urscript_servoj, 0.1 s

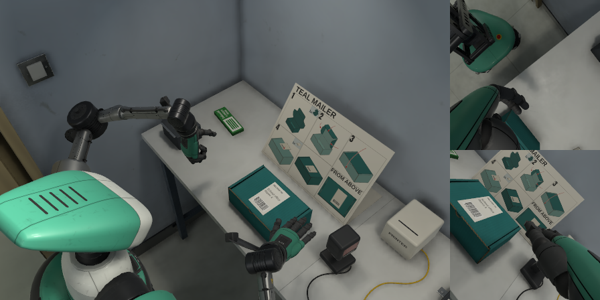R joints 67 76 -44 135 67 -70 39, 461 -201 1019, 13 3 -99, 94 31 14, 28, tips 56 104 74, 26 141 101, 4 154 102, -18 145 97, -40 123 85. L joints 107 57 -78 112 91 -98 -125, 510 214 1063, 77 -1 -64, 64 0 77, 70, tips 15 -4 125, 24 -89 126, 7 -89 125, -10 -40 66, -21 -39 59. Torso joints 221. Base. Camera 59 -548 2030, 37 55 -75, 79 -61 -5
servoj([1.1618, 1.3280, -0.7657, 2.3481, 1.1739, -1.2254, 0.6817]) # right
rq_move(180) # right
set_thumb([0.056, 0.104, 0.074]) # right
set_index([0.026, 0.141, 0.101]) # right
set_middle([0.004, 0.154, 0.102]) # right
set_ring([-0.018, 0.145, 0.097]) # right
set_little([-0.040, 0.123, 0.085]) # right
servoj([1.8761, 0.9938, -1.3607, 1.9597, 1.5883, -1.7137, -2.1828]) # left
rq_move(68) # left
set_thumb([0.015, -0.004, 0.125]) # left
set_index([0.024, -0.089, 0.126]) # left
set_middle([0.007, -0.089, 0.125]) # left
set_ring([-0.010, -0.040, 0.066]) # left
set_little([-0.021, -0.039, 0.059]) # left
set_torso([0.221])
set_base([0.000, 0.000, 0.0000])

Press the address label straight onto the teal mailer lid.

halt
